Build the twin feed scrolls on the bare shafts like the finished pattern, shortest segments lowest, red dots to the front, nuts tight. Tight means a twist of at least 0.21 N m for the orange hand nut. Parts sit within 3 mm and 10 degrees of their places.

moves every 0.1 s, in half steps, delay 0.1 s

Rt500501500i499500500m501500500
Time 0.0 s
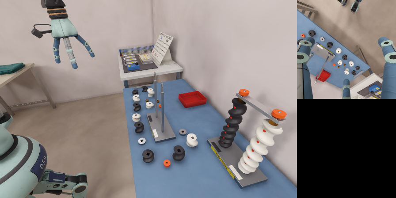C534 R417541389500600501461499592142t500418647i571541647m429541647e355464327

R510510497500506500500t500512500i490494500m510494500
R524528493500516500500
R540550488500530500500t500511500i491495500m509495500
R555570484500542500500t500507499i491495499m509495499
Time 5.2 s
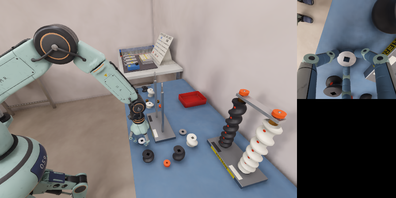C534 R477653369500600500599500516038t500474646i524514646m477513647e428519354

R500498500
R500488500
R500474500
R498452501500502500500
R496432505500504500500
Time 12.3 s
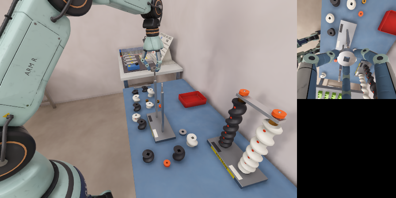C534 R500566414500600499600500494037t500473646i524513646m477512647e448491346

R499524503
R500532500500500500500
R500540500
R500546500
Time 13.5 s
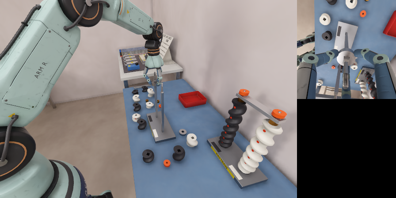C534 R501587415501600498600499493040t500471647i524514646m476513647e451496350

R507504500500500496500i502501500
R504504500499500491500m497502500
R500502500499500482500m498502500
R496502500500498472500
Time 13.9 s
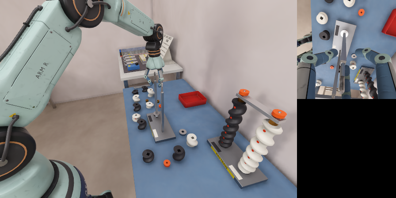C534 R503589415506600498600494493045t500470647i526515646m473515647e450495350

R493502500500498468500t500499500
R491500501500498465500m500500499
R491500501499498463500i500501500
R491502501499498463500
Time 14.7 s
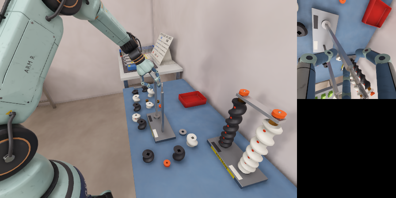C534 R501592415551586498586448496047t500469647i526516646m473516646e439490351

R500580500
R500588500
R500590500
R500590500
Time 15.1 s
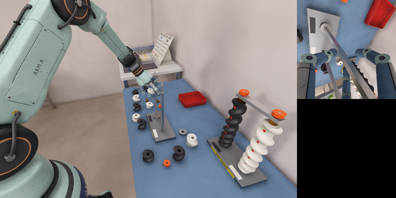C534 R501610415554584497584446496047t500469647i526516646m473516646e442498358

R500590500
R500590500
R500586500
R500582500
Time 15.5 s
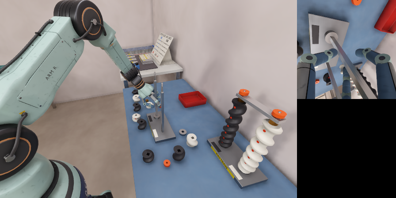C534 R501629415554584497584446495047t500469647i526516646m473516646e446511366

R499566498
R500550500
R500532500
R499520498
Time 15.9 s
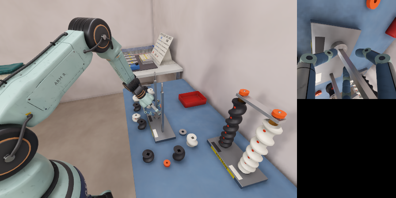C534 R501642415554584497584446495044t500473645i526516646m473516646e447518370

R502514499t500494502
Rt500491503
Rt500488504
Rt500486505
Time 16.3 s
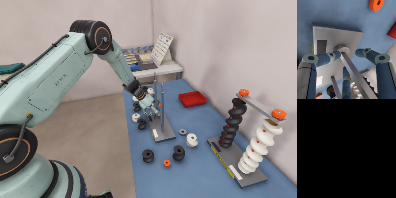C534 R500643415554584498584446495041t500477643i526516646m473516646e447519370

Rt500485505
Rt500478505i505502500m496502500
R499508498t500475505
R497506499t500473505
R493506500t500471505
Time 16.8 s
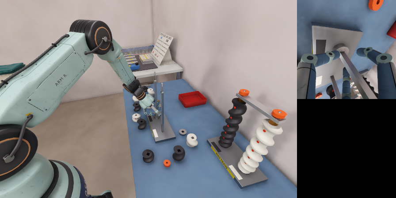C534 R500643415554584498584446495049t500474644i531517646m469517646e447518370

R490506499t500470504
R490508499t500470504
R492508498t500470504
Rt500496501
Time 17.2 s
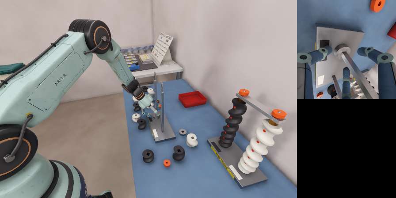C534 R499643415554584497584446495062t500455648i531518646m469518646e446518370

R497504499t500499501
Rt500501500
Rt500502500
R500500500t500502500
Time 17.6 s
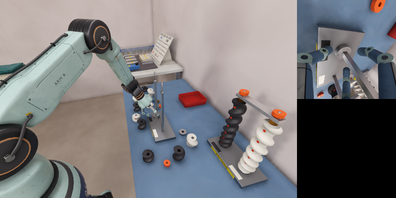C534 R498643415554584497584446495060t500458647i531518646m469518646e446518370

R493488500t500503500
R482472501t500503500
R469452502t500504499
R460438503t500504499
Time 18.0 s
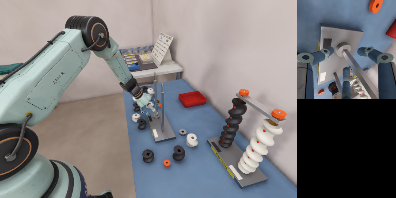C534 R494637415554584497584446496058t500461647i531518646m469518646e443513369

R455430498
R452428493501502502500
R449426481505508504500
R450424467506514506500
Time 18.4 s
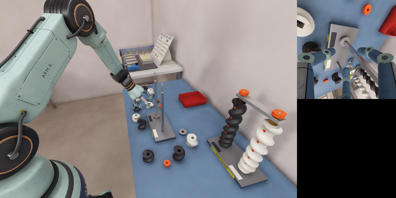C534 R484622414553584498584447493056t500464647i531518646m469518646e436500362

R454422448510518508500
R458424432512522512500
R467426420513524514500
R480430410512526512500
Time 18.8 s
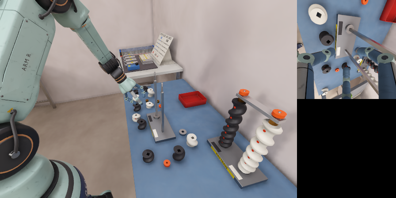C534 R475605401547588499585454476056t500464647i531518646m469518646e431483346

R496440403512526512500
R512450398510526513500
R529460395510526513500
R543472399510526513500
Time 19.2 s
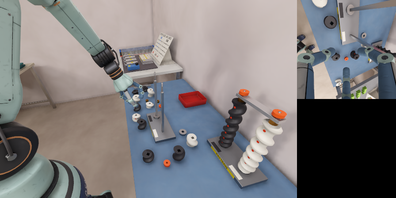C534 R476593379539592499583465456056t500464647i531518646m469518646e428471324

R556484402507526512500
R567496408507526512500
R575512419507526512500
R584524430506526510500
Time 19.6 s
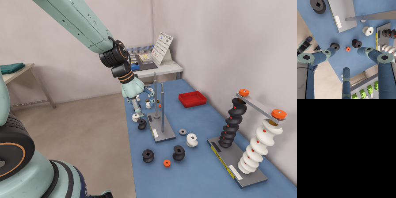C534 R490592359530595499575476439056t500464647i531518646m469518646e430469315

R591538446506526510500
R593548462506526510500
R593560480506526510500
R590570499505526509500
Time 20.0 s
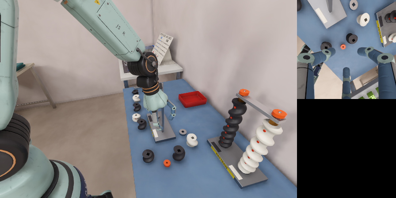C534 R509603350521598499564486424056t500464647i531518646m469518646e445476320

R583578519503526510500
R572582536503526510500
R564584550505528509500
R554584561505528509500
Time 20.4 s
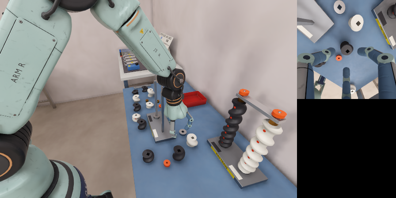C534 R525620356513599499548493412056t500464647i531518646m469518646e465493329

R544582571503526510500
R538582580503526510500
R530576582503524510500
R522570577502524508500
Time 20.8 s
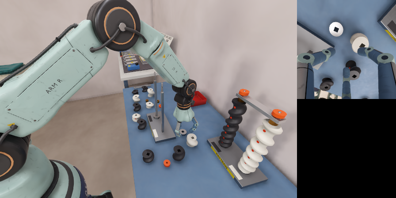C534 R534637371504600499530498405056t500464647i531518646m469518646e477514339

R515558565501520506500
R509540548500514504500
R504522527
hold
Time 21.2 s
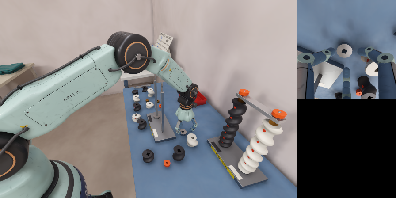C534 R536646382500600499520499402056t500464647i531518646m469518646e480528345

R498502501502500499500
hold
hold
R501506502500502500500
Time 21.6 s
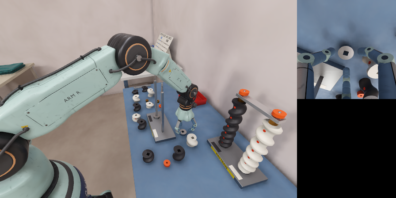C534 R536646382500600500520500402056t500464647i531518646m469518646e480527345

R499514503500504500500
R499524503
R499526503500502500500t500505500i496498500m504498500
R500524500
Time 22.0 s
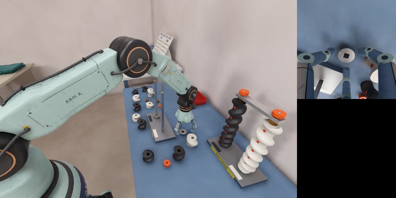C534 R536651382500600500517500402055t500465647i531518646m469517646e480531346

R500516500t500505500i496498500
Rt500505500i496498500m504498500
Rt500505500i496498500m504498500
Rt500505500i496498500
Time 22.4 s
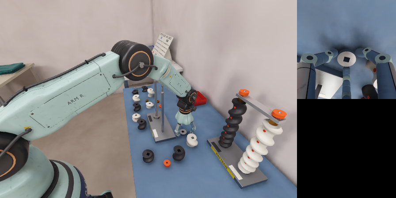C534 R536653382500600500517500401043t500472647i526515646m474515646e481532346

R500502500t500505500i496498500m504498500
Rt500500499i496498500m504498500
Rt500503499i497498499m503498499
Rt500506497i493496497m507496497
Rt500510496i489494495m511494495
Rt500510497
Rt500509497
R500498500
R500488500
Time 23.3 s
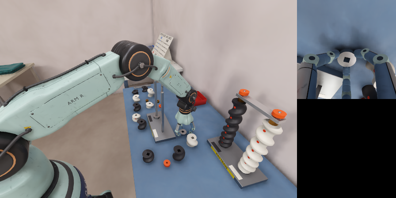C534 R536653382500600500517500401037t500474646i523513646m477513646e481532346

R501472497
R506448494500492500500
R512426488500484500500
R515408482500472500500
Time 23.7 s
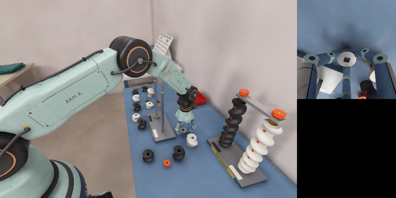C534 R537645382500600500521500402037t500474646i523513646m477513646e479525344

R516396479500464500500
R511384480500458500500
R503382482498454501500
R495378484498452501500
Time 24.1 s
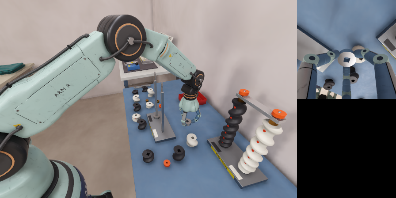C534 R540622377501600500547500412037t500474646i523514646m477514646e475510338

R488380488498452501500
R482380492498454501500
R475380496498454501500
R467382499498454501500
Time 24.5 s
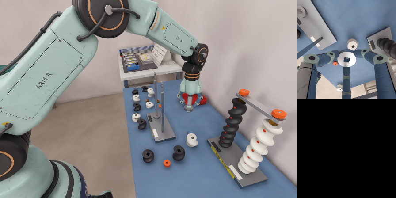C534 R537596375501600500575499434037t500474646i523513646m477514646e466496333

R460386503499452503500
R452390505499452503500
R444398507498454501500
R434422513498456501500
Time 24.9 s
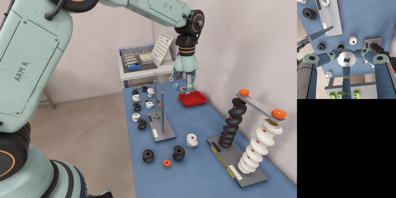C534 R527571376501600500593499465037t500474646i523513646m477514646e454484328

R429450518498458501500
R437478519500466500500
R454500516501476502500
R475506508499486503500
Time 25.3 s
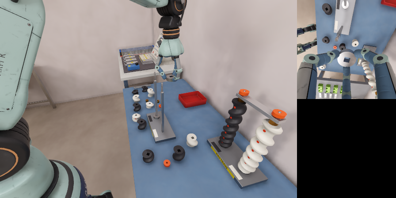C534 R513562379502600500600498492037t500474646i523513646m477514646e446478326

hold
hold
hold
R492502507
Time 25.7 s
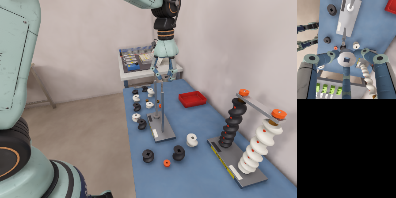C534 R512563380501600500600499496037t500474646i523513646m477514646e445478326

R485508514
R481512516
R480514514
R487518510
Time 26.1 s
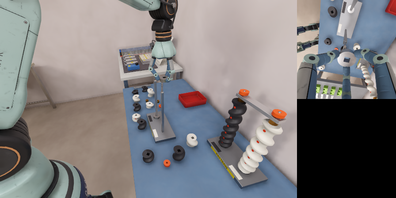C534 R508565383501600500600499496037t500474646i523513646m477514646e444478327

R494520506
R498526501
R500534500
R500542500
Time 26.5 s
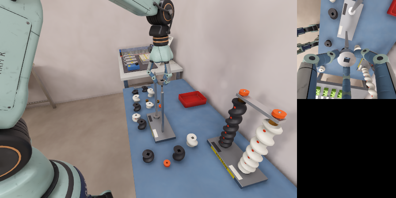C534 R507570384501600500600499496037t500474646i523513646m477514646e445479328

R500546500
R500544500
R499542498
R500536500
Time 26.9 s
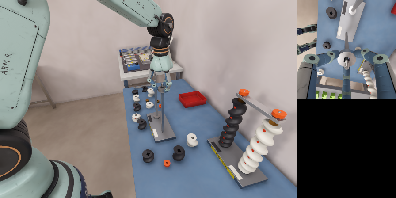C534 R507580384501600500600499496037t500474646i523513646m477514646e448481330

R502532499t500506498i492496497m508495497
R504526500t500502499i497498499m503498499
R506518499t500499500i501501500m499501500
R509508499t500497500i503502500m497502500
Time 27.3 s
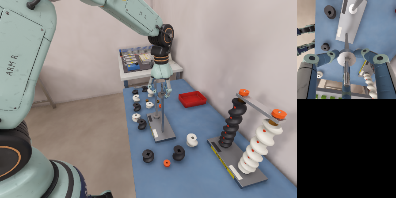C534 R508587384501600500600499496039t500473646i524513646m476513646e450483332

R511504498
R509504499501500495500m499501500
R505504501500500488500t500503499
R503502501500500479500
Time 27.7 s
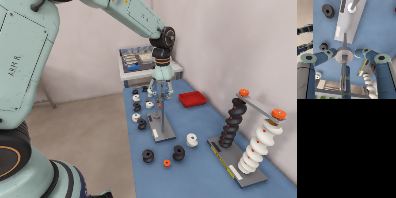C534 R509588383503600500600497496047t500466647i526515646m474515646e449483332

R499502498499500470500t500506498
R497502499499500466500t500508498
R496500500499500463500t500509498
R496502500498500462500t500510498
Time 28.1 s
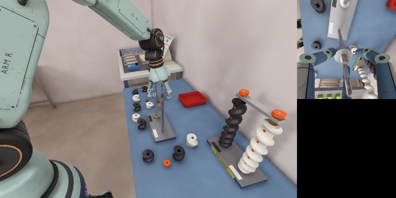C534 R509589383524597499597476495047t500466647i526515646m474515646e443479330

R494504501498500462500t500511497
R496512500499500466500t500511497
R498524501501500469500t500511497
R501548502501500478500t500510497
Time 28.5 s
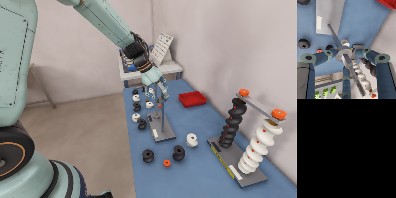C534 R507590383547588497588452495045t500469646i526515646m474515646e439478331

R504568502500498488500t500510498
R508582502t500510498
R508590502
R509594499
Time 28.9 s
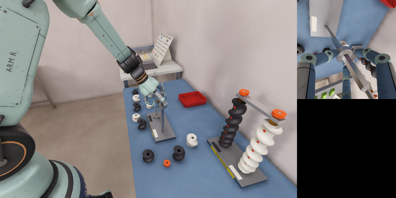C534 R507604383553585497584447496044t500471646i526515646m474515646e444484340

R510594501
R510594501
R510594501
R510588501
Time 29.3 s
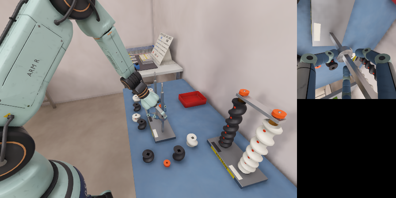C534 R506624383553585497585447496044t500471646i526515646m474515646e451496350

R510584501t500508499
R510570501
R510552501
R510534501
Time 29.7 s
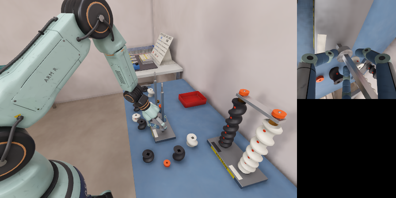C534 R506640383553585497585447496044t500471646i526515646m474515646e456507356

R510520501
R510510501
Rt500508498
hold
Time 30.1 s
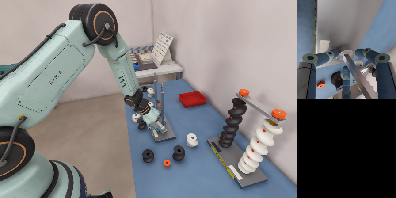C534 R506644383553585497584447496044t500471646i526515646m474515646e457509357

hold
R507500500t500501498i504502500m495503500
R505500501t500499499
R503498501t500498499i504502500
R498498501t500498500
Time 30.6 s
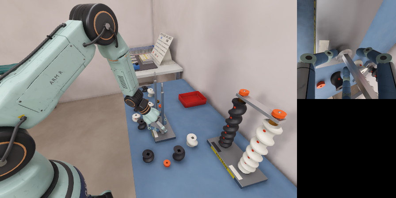C534 R507644383554584497584446496051t500469646i530517646m470517646e456509357

R494496501t500498500
R494496501t500497500
Rt500497501
Rt500497501
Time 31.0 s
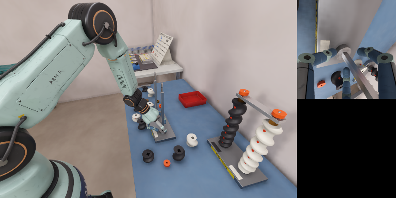C534 R506643383554584497584446496055t500465646i531518646m469518646e456508358

hold
hold
R491486501
R479472500
R469456499
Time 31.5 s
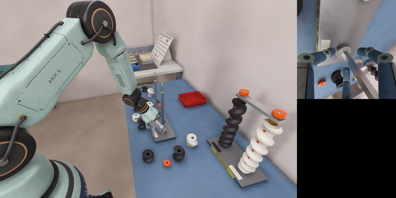C534 R503640383554584497584446496056t500464647i531518646m469518646e454505357

R463442501
R457434502
R454432504501502502500t500494500i506503500m494503500
R450432513503502505500t500493500i507504500m493504500
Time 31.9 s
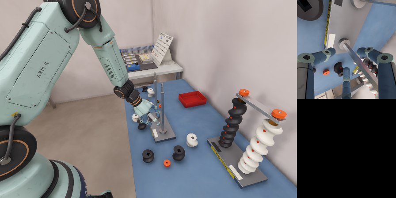C534 R494626384554584498584446495057t500463647i531518646m469518646e445494352

R450436525504504511500
R457448549505506516500i503502500
R464464572507506519500
R474484594508506521500
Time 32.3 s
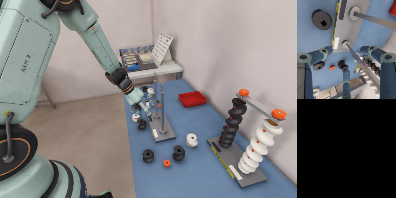C534 R484615394545589500589455490070t500457647i537521646m463521646e438487347

R488502607510506522500
R499516609510504522500
R505526611510506522500
R510534608509506520500
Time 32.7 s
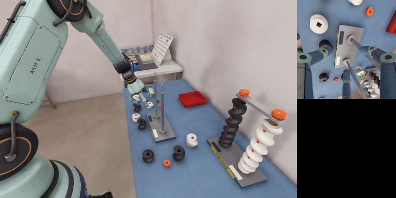C534 R482618418530595505594471483070t500457647i537521646m463522646e440496357

R514542603508506521500
R518550598509506523500
R521560595510506522500
R523566584509506520500
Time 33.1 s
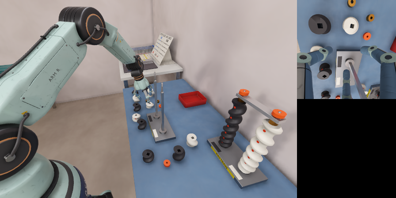C534 R485628439515598509597487478070t500457647i537521646m463522646e446515369

R525568571508506518500
R522560550508504514500
R516548532505504509500
R511526515503502505500
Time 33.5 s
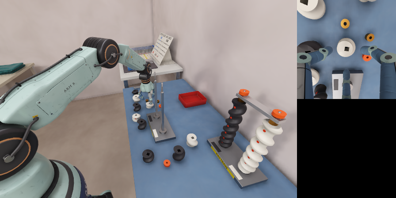C534 R489640451504599513597499474070t500457647i537521646m463522646e451536375

R506510503
hold
hold
R500510500500496500500
